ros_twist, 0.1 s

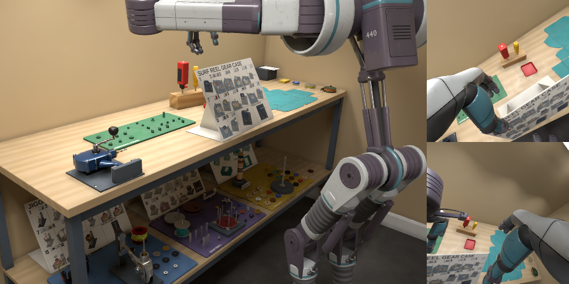R 597 67 567, 0 0 -100, 100 0 0, 119, tips 21 -14 152, 30 130 154, 6 130 155. L 606 269 343, -42 -21 -88, -80 -37 47, 74, tips 21 -11 153, 30 -105 155, 6 -105 155. Base. Camera -923 989 584, 83 -42 -37, -44 -90 3

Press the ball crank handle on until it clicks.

right_twist: {linear: {x: 0.000, y: 0.000, z: 0.000}, angular: {x: 0.00, y: 0.00, z: 0.00}}
right_gripper: {position: 0.119}
right_thumb: {thumb_x: 0.000, thumb_y: 0.000, thumb_z: 0.000}
right_index: {index_x: 0.000, index_y: 0.000, index_z: 0.000}
right_middle: {middle_x: 0.000, middle_y: 0.000, middle_z: 0.000}
left_twist: {linear: {x: 0.000, y: 0.000, z: 0.000}, angular: {x: 0.00, y: 0.00, z: 0.00}}
left_gripper: {position: 0.074}
left_thumb: {thumb_x: 0.000, thumb_y: 0.000, thumb_z: 0.000}
left_index: {index_x: 0.000, index_y: 0.000, index_z: 0.000}
left_middle: {middle_x: 0.000, middle_y: 0.000, middle_z: 0.000}
cmd_vel: {linear: {x: 0.000, y: 0.000}, angular: {z: 0.00}}
